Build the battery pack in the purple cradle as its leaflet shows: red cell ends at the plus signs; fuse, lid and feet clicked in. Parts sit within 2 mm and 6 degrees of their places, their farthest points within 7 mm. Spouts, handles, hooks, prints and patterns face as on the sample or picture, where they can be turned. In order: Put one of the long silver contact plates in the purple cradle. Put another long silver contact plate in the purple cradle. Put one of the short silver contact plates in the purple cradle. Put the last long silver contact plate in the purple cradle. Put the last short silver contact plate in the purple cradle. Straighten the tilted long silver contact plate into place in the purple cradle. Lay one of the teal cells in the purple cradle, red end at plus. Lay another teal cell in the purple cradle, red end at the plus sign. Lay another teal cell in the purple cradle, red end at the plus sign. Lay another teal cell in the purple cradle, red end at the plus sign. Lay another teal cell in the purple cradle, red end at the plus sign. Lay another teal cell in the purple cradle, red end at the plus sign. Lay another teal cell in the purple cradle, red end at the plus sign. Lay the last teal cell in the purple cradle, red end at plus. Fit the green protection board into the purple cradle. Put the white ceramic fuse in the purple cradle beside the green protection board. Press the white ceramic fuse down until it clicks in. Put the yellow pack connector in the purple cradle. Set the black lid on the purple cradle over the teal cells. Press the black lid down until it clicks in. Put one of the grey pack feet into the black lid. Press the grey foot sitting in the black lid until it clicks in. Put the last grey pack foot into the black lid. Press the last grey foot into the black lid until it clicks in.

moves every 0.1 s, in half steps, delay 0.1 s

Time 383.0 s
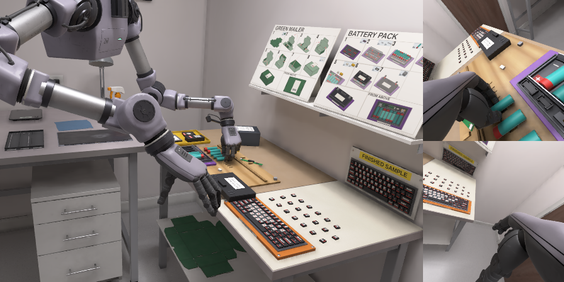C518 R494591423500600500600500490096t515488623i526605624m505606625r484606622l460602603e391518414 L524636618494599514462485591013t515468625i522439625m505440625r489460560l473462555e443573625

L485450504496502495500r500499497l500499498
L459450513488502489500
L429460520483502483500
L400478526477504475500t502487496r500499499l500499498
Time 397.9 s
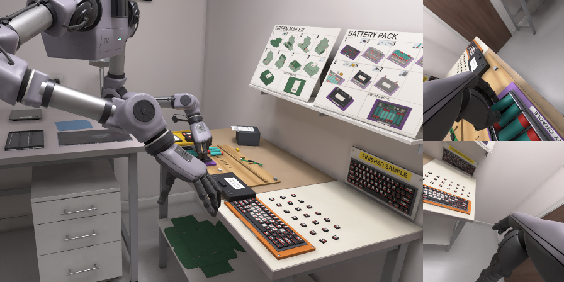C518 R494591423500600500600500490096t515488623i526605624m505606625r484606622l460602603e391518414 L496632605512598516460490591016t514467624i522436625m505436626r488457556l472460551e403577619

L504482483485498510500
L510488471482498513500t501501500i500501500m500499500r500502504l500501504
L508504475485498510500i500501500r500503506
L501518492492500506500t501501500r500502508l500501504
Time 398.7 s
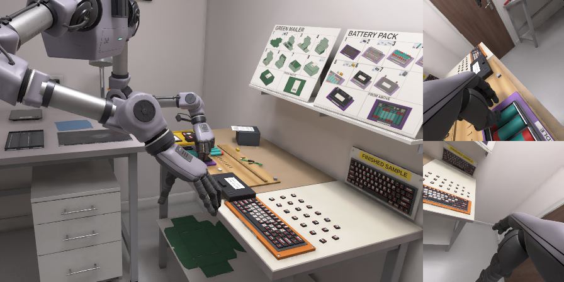C518 R494591423500600500600500490096t515488623i526605624m505606625r484606622l460602603e391518414 L496632602503600505459497591015t515466623i522437625m505436625r489460565l473462559e408577622

L521474537503500503500t501506502
L547480565507502505500t500501500
L562490584506502508500r500500501
L563498588506502508500l500500501
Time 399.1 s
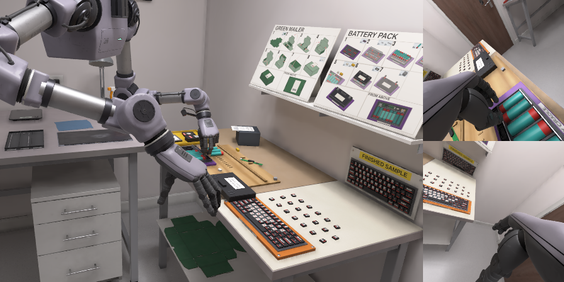C518 R494591423500600500600500490096t515488623i526605624m505606625r484606622l460602603e391518414 L504628614499600508460492591020t515471625i522436625m505436625r489460565l473462559e417575633

L564504590508502506500
L560508585508502506500
L547522565507500505500
L528540539503500503500
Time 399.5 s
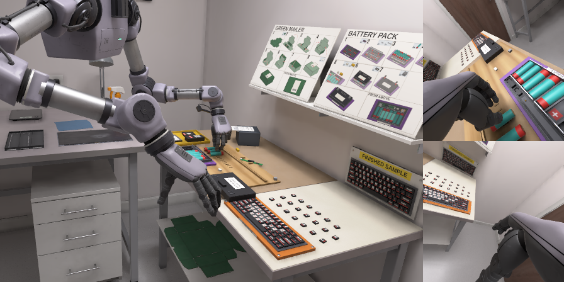C518 R494591423500600500600500490096t515488623i526605624m505606625r484606622l460602603e391518414 L516630631494599513462486591020t515471625i522436625m505436625r489460566l473462560e433570640

L510538515501500502500
L504518505
hold
hold
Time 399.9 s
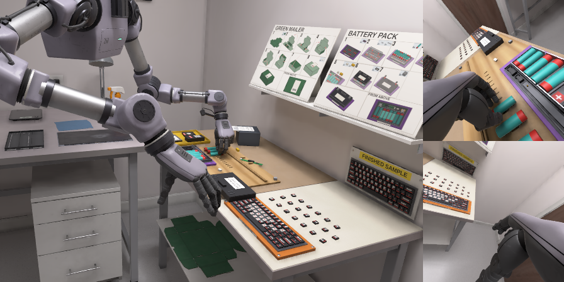C518 R494591423500600500600500490096t515488623i526605624m505606625r484606622l460602603e391518414 L518635634494599513462485591020t515471625i522436625m505436625r489460566l473462560e436570639

L499508498502500499500
L500516497
L500518497
L500514500
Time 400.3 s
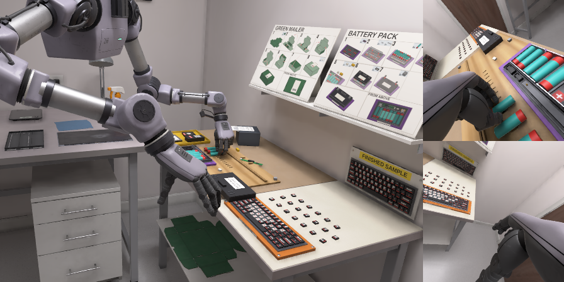C518 R494591423500600500600500490096t515488623i526605624m505606625r484606622l460602603e391518414 L518638633494599514462485591020t515471625i522436625m505436625r489460566l473462560e436571638

L501508502
hold
hold
hold
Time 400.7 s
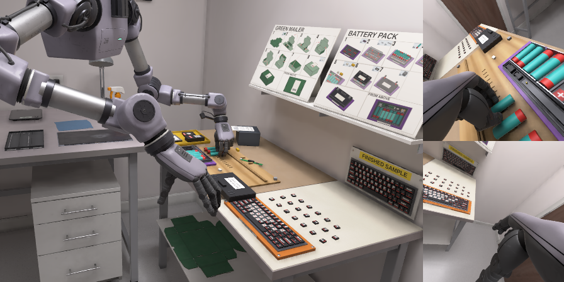C518 R494591423500600500600500491096t515488623i526605624m505606625r484606622l460602603e391518414 L518639633494599514462485591020t515471625i522436625m505436625r489460566l473462560e437571638

hold
Li500499501
Lt500496500i500502501m500503500
Lt500494500i500504500m500505500
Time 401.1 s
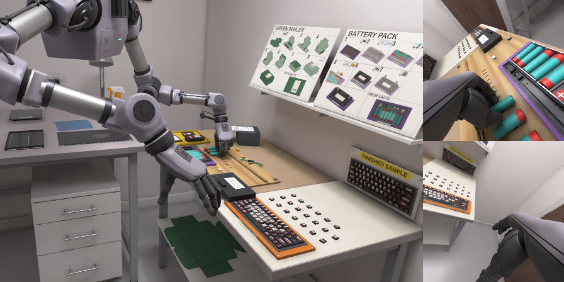C518 R494591423500600500600500490096t515488623i526605624m505606625r484606622l460602603e391518414 L518638633494599514462485591019t515470625i522437625m505436625r489460566l473462560e437571638

Lt500497500i500505500
Lt500500499i499506499m500505500
Lt500496499i500501500m500501500
Lt501490498i500502499m500502499r500500499l500500499
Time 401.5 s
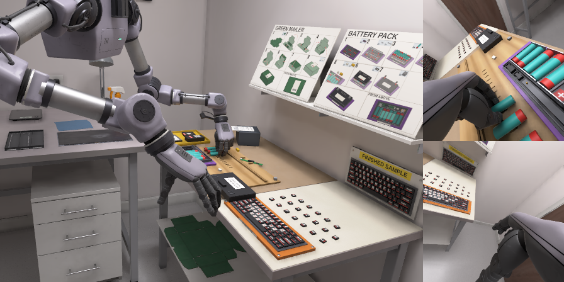C518 R494591423500600500600500490096t515488623i526605624m505606625r484606622l460602603e391518414 L518639633494599514462485591015t515470625i522441626m505440626r489460566l473462560e437571638

L498500501t501485497i500503499m500503498r500500497l500500497
Lt501485496i500505498m500505497
Lm500506497r500500497
Lr500500497l500500498
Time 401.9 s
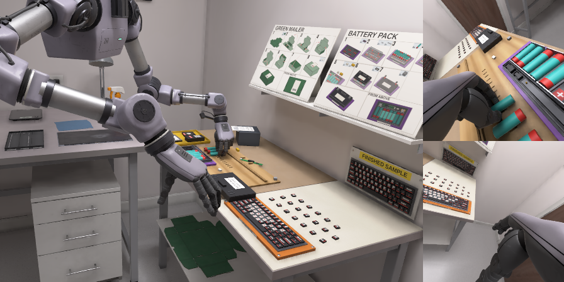C518 R494591423500600500600500490096t515488623i526605624m505606625r484606622l460602603e391518414 L518638633494599514462485591013t515467625i522440625m505439625r489460563l473462557e436571638

L500494500l500500498
L499484498r500500497l500500498
L497472500r500499497l500500498
L494458499499500498500
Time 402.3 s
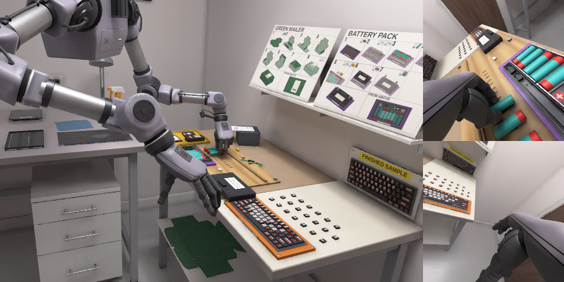C518 R494591423500600500600500490096t515488623i526605624m505606625r484606622l460602603e391518414 L517635633494599514462485591013t515467625i522439625m505439625r489460559l473462554e435570639

L480452501495502494500i499506498r500499497l500499498
L454454502487502487500
L428468500478502479500
L408484499473504473500r500499499l500499498
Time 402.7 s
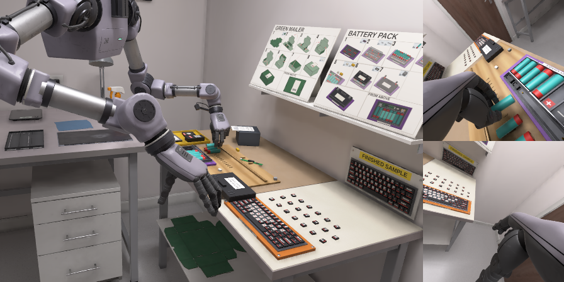C518 R494591423500600500600500491096t515488623i526605624m505606625r484606622l460602603e391518414 L509626633504600506462496592013t515467625i522439625m505439625r488459557l473461553e421566652

L397494498470506470500
L397500498467504470500
L411508499471502475500
L434516503479502481500
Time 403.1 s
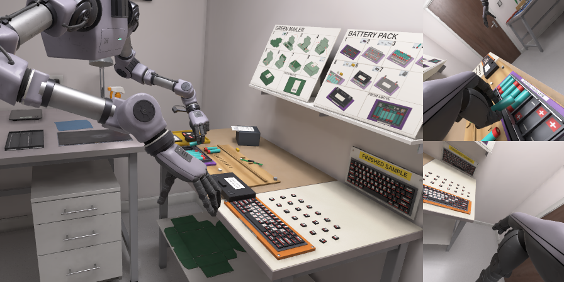C518 R493591423500600500600500491096t515488623i526605624m505606625r484606622l460602603e391518414 L489626631524596484467523592013t515467625i522439625m505439625r488458556l472460551e402546673

L467516501488502489500
L488510502
hold
hold
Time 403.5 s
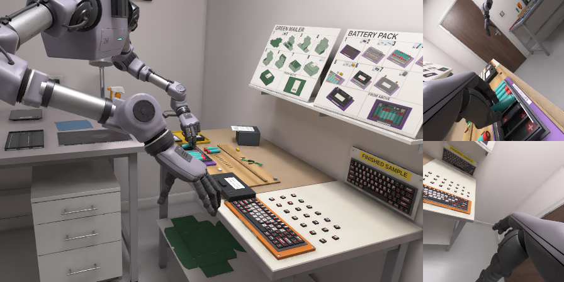C518 R494591423500600500600500490096t515488623i526605624m505606625r484606622l460602603e391518414 L485628631528594479469529590013t515467625i522439625m505439625r488458556l472460551e400544674

hold
L500510500498498501500
L499520498497496503500
L500524497
L502522499
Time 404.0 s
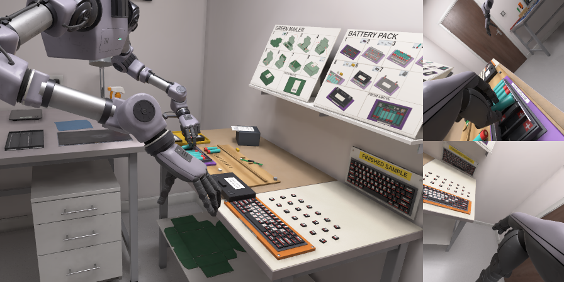C518 R494591423500600500600500490096t515488623i526605624m505606625r484606622l460602603e391518414 L484631631528594478467530589013t515467625i522439625m505439625r488458556l472460551e400547671

L499514498
L496506498
hold
L496502498
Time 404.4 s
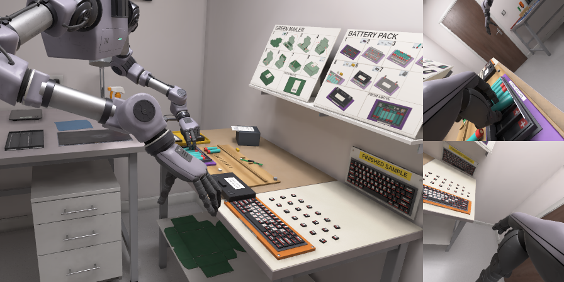C518 R494591423500600500600500490096t515488623i526605624m505606625r484606622l460602603e391518414 L485633631528594479467530590013t515467625i522439625m505439625r488458556l472460551e399549670

hold
hold
Lt501494498i500503499m500503499
Lt501500500i500501500m500500501
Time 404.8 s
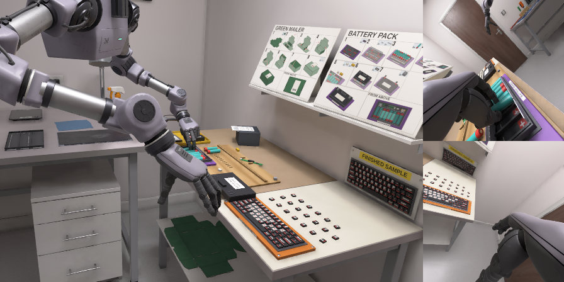C518 R494591423500600500600500490096t515488623i526605624m505606625r484606622l460602603e391518414 L484633631528594478467530589013t515467625i522439625m505439625r488458556l472460551e399549670

Lt500501500i500499500m500499500
hold
Lt500500499i500498500m500498500
Lt500501500i500497500m500498500
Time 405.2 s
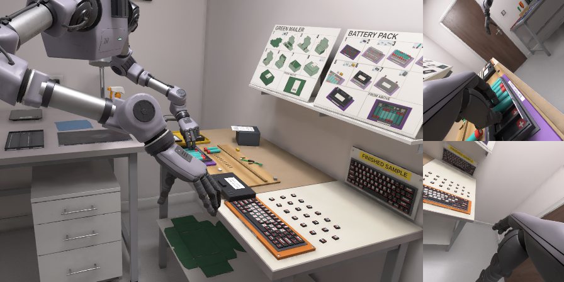C518 R494591423500600500600500490096t515488623i526605624m505606625r484606622l460602603e391518414 L484633631527594478467530590016t515469624i522439625m505438625r488458556l472460551e399549670

Lt500502500i500496500
Li500495500
hold
Li500496501
L500494500504500505500
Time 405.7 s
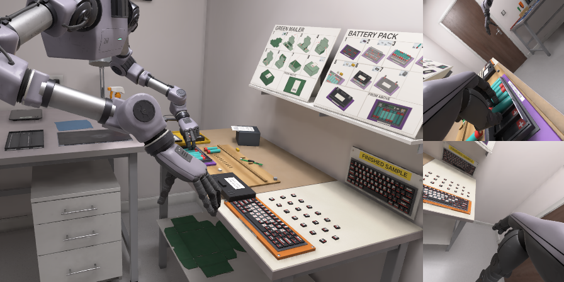C518 R494591423500600500600500490096t515488623i526605624m505606625r484606622l460602603e391518414 L484633631527594478467530590019t514471625i522436624m505437625r488458556l472460551e399549670

L497486500512498514500i500497502
L494482508518496522500i500500501r500501502l500501502
L487486519521494529500i500502500r500501505l500501504
L487498519519496526500r500502507l500501505
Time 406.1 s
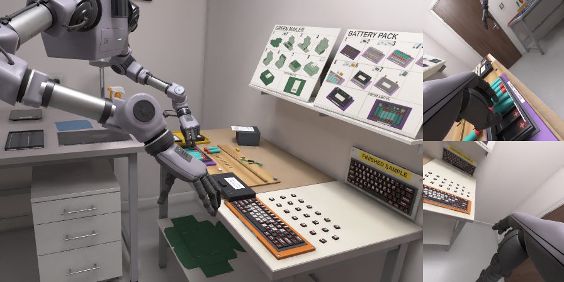C518 R494591423500600500600500490096t515488623i526605624m505606625r484606622l460602603e391518414 L482630633514598490462515591020t514471625i522435626m505437625r488459558l473461553e398547671

L494512508512498514500l500501505
L498520494504498505500t501499500r500501505l500501504
L499518490l500501503
L501508492501500502500
